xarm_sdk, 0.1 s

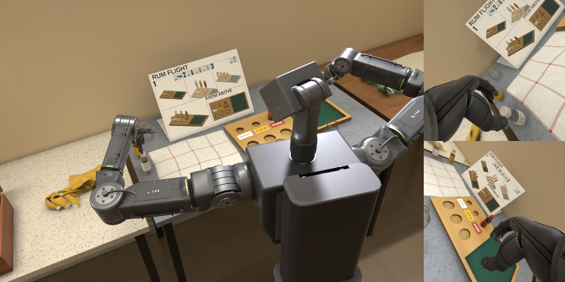R 506 -235 204, 1 0 -100, 82 58 1, 41, tips 13 13 105, 20 66 106, 6 67 106, -8 34 56, -18 33 49. L 488 451 130, 0 -1 -100, -100 0 0, 43, tips 13 -12 104, 20 -67 105, 5 -67 106, -8 -34 56, -18 -32 50. Base. Camera -596 298 991, 77 -8 -64, -18 -98 -9
right.set_servo_cartesian([506.0, -234.7, 203.9, 179.2, 0.3, 125.4])
right.set_gripper_position(435)
right.move_thumb(12.9, 12.8, 104.5)
right.move_index(20.2, 66.5, 105.8)
right.move_middle(5.6, 66.6, 105.7)
right.move_ring(-8.4, 33.8, 55.5)
right.move_little(-18.4, 33.1, 49.3)
left.set_servo_cartesian([488.2, 450.8, 130.3, -179.9, -0.3, -89.9])
left.set_gripper_position(450)
left.move_thumb(12.7, -11.9, 104.1)
left.move_index(19.7, -67.1, 105.2)
left.move_middle(5.2, -67.3, 105.7)
left.move_ring(-8.5, -33.7, 55.5)
left.move_little(-18.3, -32.2, 49.9)
base.move(0.0, 0.0, 0.0)

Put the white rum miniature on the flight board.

right.set_servo_cartesian([497.7, -241.6, 202.9, 179.8, 0.1, 125.4])
right.set_gripper_position(437)
right.move_thumb(13.0, 12.8, 104.5)
right.move_little(-17.4, 33.1, 50.2)
left.set_servo_cartesian([488.4, 450.9, 130.2, -180.0, -0.3, -89.9])
left.set_gripper_position(454)
left.move_thumb(12.8, -11.6, 104.1)
left.move_index(19.7, -67.7, 105.1)
left.move_middle(5.2, -67.5, 105.8)
left.move_ring(-8.5, -33.8, 54.8)
left.move_little(-18.1, -32.2, 49.9)
